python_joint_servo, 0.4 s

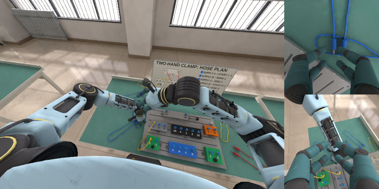R joints 54 33 -61 132 62 -70 102, 357 68 393, 18 69 -71, 97 -26 0, 13, tips 19 -15 131, 19 15 131, -19 15 131, -19 -15 131. L joints 64 19 -117 78 69 -53 -65, 403 86 21, 0 0 -100, 74 67 0, 23, tips 19 19 131, 19 -19 131, -19 -19 131, -19 19 131. Torso joints 887. Base. Camera 126 14 766, 58 11 -81, 18 -98 0
right.servo_j([0.945, 0.568, -1.068, 2.307, 1.076, -1.229, 1.786])
right.gripper.move(0.013)
right.move_thumb(0.019, -0.015, 0.131)
right.move_index(0.019, 0.015, 0.131)
right.move_middle(-0.019, 0.015, 0.131)
right.move_ring(-0.019, -0.015, 0.131)
left.servo_j([1.124, 0.324, -2.048, 1.354, 1.203, -0.917, -1.143])
left.gripper.move(0.023)
left.move_thumb(0.019, 0.019, 0.131)
left.move_index(0.019, -0.019, 0.131)
left.move_middle(-0.019, -0.019, 0.131)
left.move_ring(-0.019, 0.019, 0.131)
torso.move(0.887)
base.move(0.000, 0.000, 0.000)

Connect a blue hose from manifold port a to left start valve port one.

right.gripper.move(0.014)
left.servo_j([1.081, 0.298, -2.044, 1.269, 1.211, -0.887, -1.171])
left.gripper.move(0.022)
left.move_middle(-0.019, -0.018, 0.131)
